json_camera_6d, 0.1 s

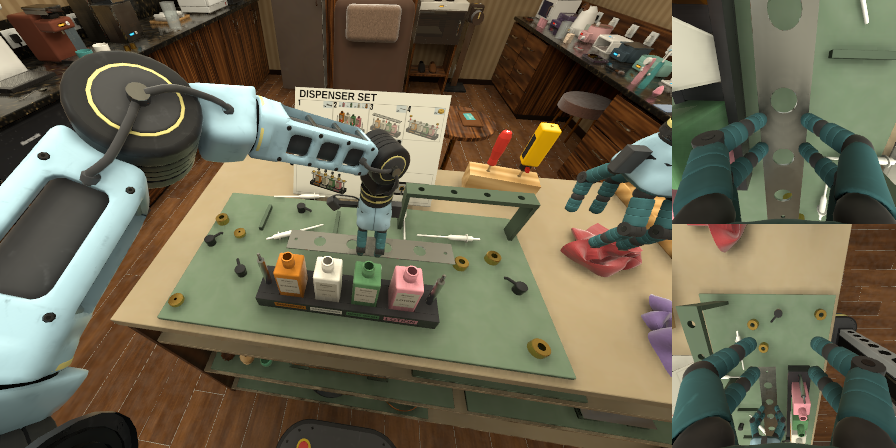R 394 -2 387, 0 67 75, -12 74 -66, 55, tips 19 -36 131, 19 35 131, -19 35 131, -19 -35 131. L 74 40 575, 1 66 75, 12 -74 66, 34, tips 19 25 130, 19 -25 130, -19 -25 131, -19 25 131. Base. Camera 545, 0 -67 -74
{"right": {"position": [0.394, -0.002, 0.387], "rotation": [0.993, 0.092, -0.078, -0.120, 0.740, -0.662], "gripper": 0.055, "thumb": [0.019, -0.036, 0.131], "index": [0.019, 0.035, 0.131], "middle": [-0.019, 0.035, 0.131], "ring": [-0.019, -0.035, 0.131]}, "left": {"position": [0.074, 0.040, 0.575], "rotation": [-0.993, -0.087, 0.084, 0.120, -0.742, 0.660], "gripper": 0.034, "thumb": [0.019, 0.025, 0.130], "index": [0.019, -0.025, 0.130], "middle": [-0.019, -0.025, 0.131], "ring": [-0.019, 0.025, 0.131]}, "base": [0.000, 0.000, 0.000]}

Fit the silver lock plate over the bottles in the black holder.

{"right": {"position": [0.394, -0.002, 0.388], "rotation": [0.993, 0.092, -0.078, -0.121, 0.740, -0.662], "gripper": 0.056, "thumb": [0.019, -0.036, 0.131], "index": [0.019, 0.035, 0.131], "middle": [-0.019, 0.035, 0.131], "ring": [-0.019, -0.036, 0.131]}, "left": {"position": [0.069, 0.014, 0.531], "rotation": [-0.993, -0.087, 0.084, 0.121, -0.739, 0.662], "gripper": 0.019, "thumb": [0.019, 0.010, 0.126], "index": [0.019, -0.002, 0.122], "middle": [-0.019, -0.003, 0.123], "ring": [-0.019, 0.003, 0.123]}, "base": [0.000, 0.000, 0.000]}
